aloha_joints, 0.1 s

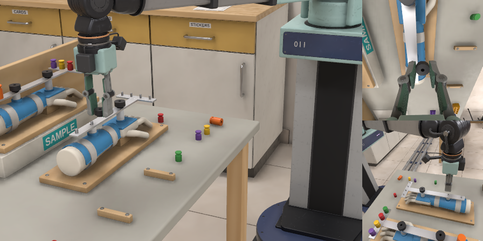R joints 25 93 173 173 0 -93 -27, 780 -337 121, 0 0 -100, -3 100 0, 24. Torso joints 615. Camera 1678 291 516, -84 -41 -37, -43 90 -2
[0.434, 1.617, 0.173, 0.173, 0.004, -1.620, -0.464, 0.25, 0.615]

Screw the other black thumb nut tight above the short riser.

[0.452, 1.612, 0.177, 0.178, -0.003, -1.609, -0.702, 0.00, 0.615]
